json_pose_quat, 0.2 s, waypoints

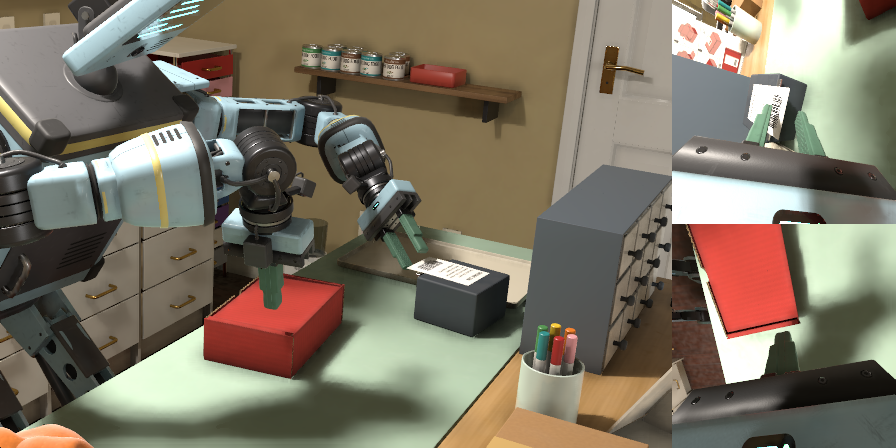R 589 -119 121, -4 23 -97, 98 21 1, 0. L 611 263 85, 74 -39 -54, -58 3 -82, 34. Base. Camera 1268 -1124 622, -48 82 -31, 85 52 6
{"right": {"position": [0.589, -0.119, 0.121], "rotation": [0.090, -0.624, -0.772, -0.077], "gripper": 0.000}, "left": {"position": [0.611, 0.263, 0.085], "rotation": [0.196, -0.540, 0.692, -0.438], "gripper": 0.034}, "base": [0.000, 0.000, 0.000]}

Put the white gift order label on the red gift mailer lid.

{"right": {"position": [0.590, -0.119, 0.121]}, "left": {"position": [0.631, 0.263, 0.085], "rotation": [0.195, -0.539, 0.692, -0.438]}}
